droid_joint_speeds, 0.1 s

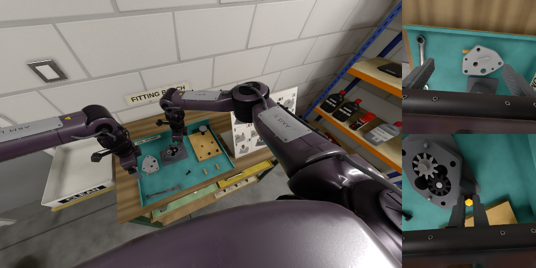R joints 84 6 -106 59 -73 3 72, 556 -33 876, 0 0 -100, 95 -31 0, 11. L joints 98 41 -114 106 -70 1 70, 454 177 929, 0 -1 -100, 99 11 0, 110. Torso joints 783. Base. Camera 128 -20 1486, 58 -18 -79, -29 -96 0

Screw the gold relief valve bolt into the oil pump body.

[-0.05, 0.00, 0.09, -0.05, -0.05, -0.07, 1.48, 1.00, 0.02, 0.00, 0.01, 0.00, -0.02, 0.02, 0.00, 0.00, -0.010, 0.000, 0.000, 0.00]
